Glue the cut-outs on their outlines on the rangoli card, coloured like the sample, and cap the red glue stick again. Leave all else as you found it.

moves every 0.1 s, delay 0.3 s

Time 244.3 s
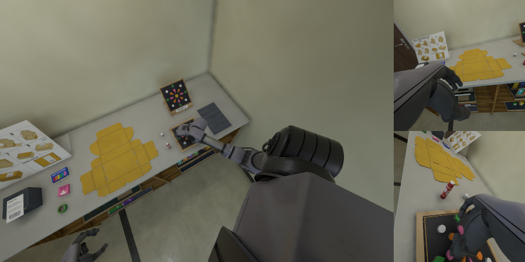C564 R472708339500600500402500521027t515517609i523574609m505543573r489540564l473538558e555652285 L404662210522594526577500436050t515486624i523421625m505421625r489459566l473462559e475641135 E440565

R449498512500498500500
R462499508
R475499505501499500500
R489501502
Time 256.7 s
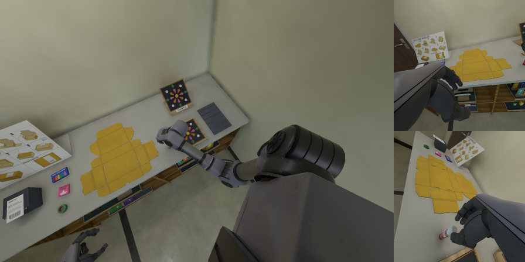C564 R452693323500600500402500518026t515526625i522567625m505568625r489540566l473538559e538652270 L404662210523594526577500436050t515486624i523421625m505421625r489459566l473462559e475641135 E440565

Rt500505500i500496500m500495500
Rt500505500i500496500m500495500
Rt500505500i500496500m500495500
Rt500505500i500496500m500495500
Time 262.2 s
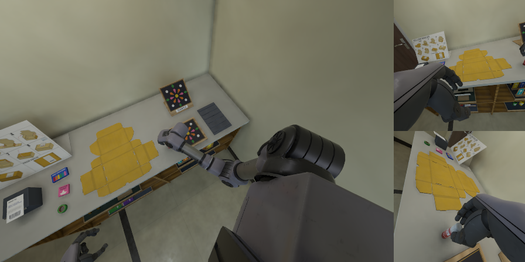C564 R452699323500600500402500518023t515528625i522567625m505566625r489540566l473538559e539652270 L404662210523594526577500436050t515486624i523421625m505421625r489459566l473462559e475641135 E440565

Rt500505500i500496500m500495500
Rt500500499m500501500
Rt501506498i500498499m500498499r500500499
Rt501512496i500497499m500496498r500500497l500500498
Rt501515495i500495498m500494497
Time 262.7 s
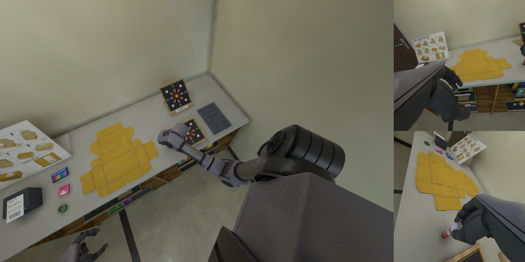C564 R452699323500600500402500518015t515532625i522562626m505562626r489540566l473538559e539652270 L404662210523594526577500436050t515486624i523421625m505421625r489459566l473462559e475641135 E440565

Rt501513496r500500497l500500497
Ri499494498r500500497
Rm500494498l500500498
Rr500500497l500500498
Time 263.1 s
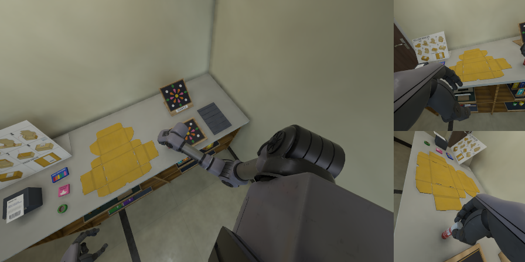C564 R452699323500600500402500518014t515534624i522563625m505562625r489540563l473538558e539652270 L404662210523594526577500436050t515486624i523421625m505421625r489459566l473462559e475641135 E440565

hold
Rr500501497l500501498
hold
Rr500501498l500501498
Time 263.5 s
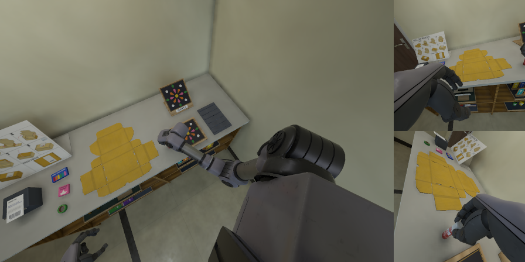C564 R452699323500600500402500518014t515534624i522562625m505562625r489540560l473538555e539652270 L404662210523594526577500436050t515486624i523421625m505421625r489459566l473462559e475641135 E440565

hold
R500498500r500501498l500501498
R500496500
R500494500
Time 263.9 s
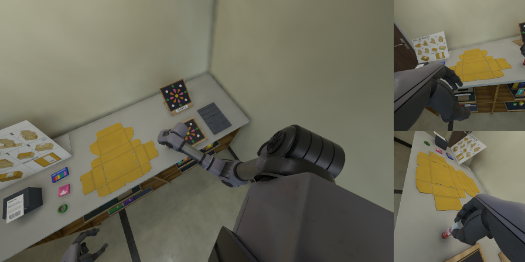C564 R452699323500600500402500518014t515534624i522562625m505562625r488542557l473539553e539652270 L404662210523594526577500436050t515486624i523421625m505421625r489459566l473462559e475641135 E440565

R500495500
R500497500
R500499500
hold
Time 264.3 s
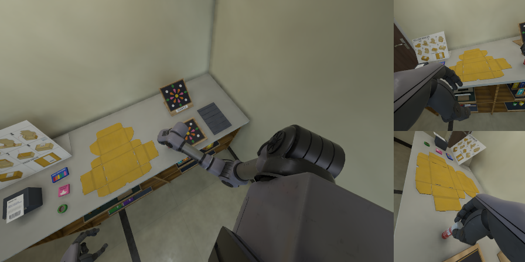C564 R452697323500600500402500518014t515534624i522562625m505562625r488542556l472540551e538652270 L404662210523594526577500436050t515486624i523421625m505421625r489459566l473462559e475641135 E440565

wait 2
R500503500
R500505500
R500506500
R500505500
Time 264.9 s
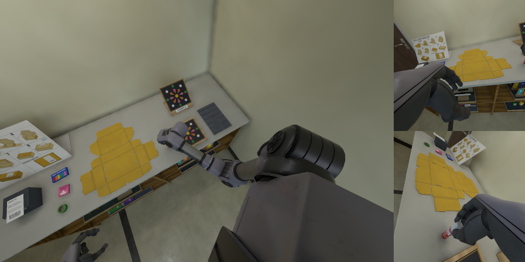C564 R452697323500600500402500518014t515534624i522562625m505562625r488542556l472540551e538652270 L404662210523594526577500436050t515486624i523421625m505421625r489459566l473462559e475641135 E440565

hold
hold
hold
Rt501506499i500497499m500497499
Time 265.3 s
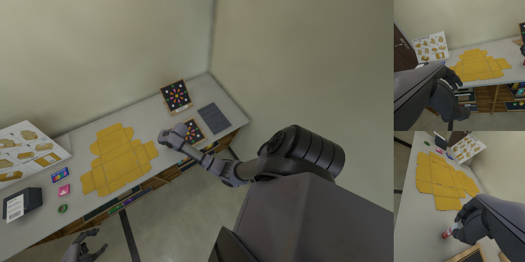C564 R452699323500600500402500518014t515534624i522562625m505562625r488542556l472540551e539652270 L404662210523594526577500436050t515486624i523421625m505421625r489459566l473462559e475641135 E440565

R500499500t500501500i500499500m500499500
Rt500499500i500501500m500501500
hold
Rt500500499i500501500m500501500
R500499500t500499500i500502500m500502500
R500498500t500495500i500505500m500505500r500500501
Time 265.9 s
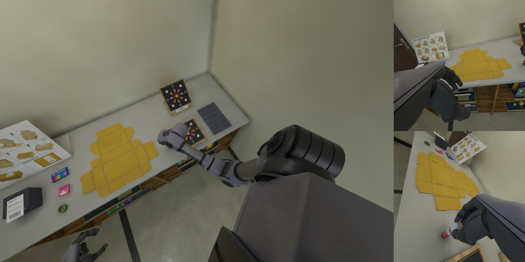C564 R452699323500600500402500518017t515532624i522563625m505563625r488542556l472540551e539652270 L404662210523594526577500436050t515486624i523421625m505421625r489459566l473462559e475641135 E440565

R500495500t500490500i501508500m500509500r500498505l500499504
R500488500t500488500i501510500m500510500r500499505
R501481501t500488500i501511500m500511500r500499505l500499505
R508474503t500488500i501511500m500511500r500499506l500499504
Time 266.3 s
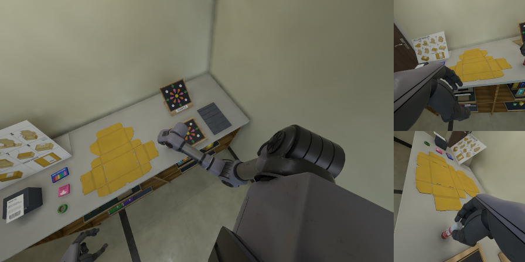C564 R452699323500600500402500518023t515529624i522567625m505567625r488542556l472540551e538652270 L404662210523594526577500436050t515486624i523421625m505421625r489459566l473462559e475641135 E440565

R518469506t500489500i501510500m500509500l500499504
R533471510i501506500
R544476513
R547479514r500500501
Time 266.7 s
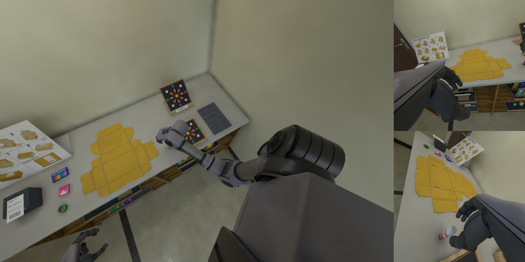C564 R454689324499600501402499518051t515515624i524580625m505581625r489540564l473538557e541653271 L404662210523594526577500436050t515486624i523421625m505421625r489459566l473462559e475641135 E440565

R543481514
R532486510
R521491507
R509495503
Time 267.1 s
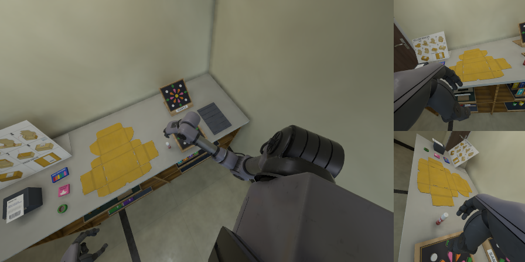C564 R472679329500600501402499518060t514509624i524584625m505584625r489540566l473538559e561652282 L405662210523594526577499436050t515486624i523421625m505421625r489459566l473462559e475641135 E440565

hold
R500500500
hold
hold
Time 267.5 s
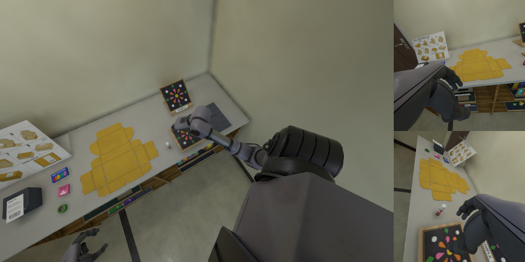C564 R480676332500600501402500517061t514509624i524584625m505584625r489540566l473538559e569650288 L404662210523594526577500436050t515486624i523421625m505421625r489459566l473462559e475641135 E440565

hold
hold
hold
hold
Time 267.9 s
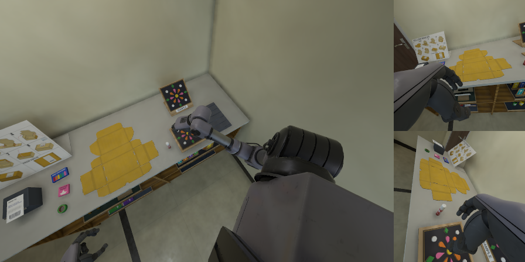C564 R480676332500600500402500518061t514509624i524584625m505584625r489540566l473538559e570650288 L404662210523594526577500436050t515486624i523421625m505421625r489459566l473462559e475641135 E440565

hold
hold
hold
hold
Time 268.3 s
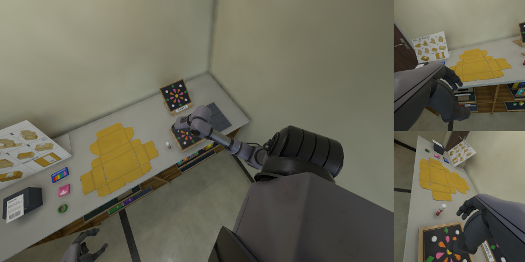C564 R480676332500600500402500518061t514509624i524584625m505584625r489540566l473538559e570650288 L404662210523594526577500436050t515486624i523421625m505421625r489459566l473462559e475641135 E440565

done
